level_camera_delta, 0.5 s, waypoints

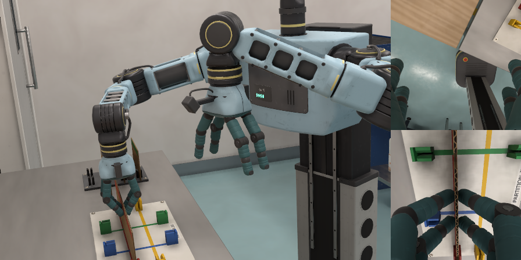R -211 513 1195, 3 100 -1, 97 -3 23, 0, tips 19 -8 130, 19 9 131, -19 9 131, -19 -7 132. L 39 312 920, 0 100 0, -62 0 78, 112, tips 19 66 131, 19 -66 131, -19 -66 131, -19 66 131. Base. Camera 607, -2 27 96, 100 7 0

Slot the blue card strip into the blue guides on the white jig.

R494432535500500500531t500484501i500516500m500514500r500483499 L500500500
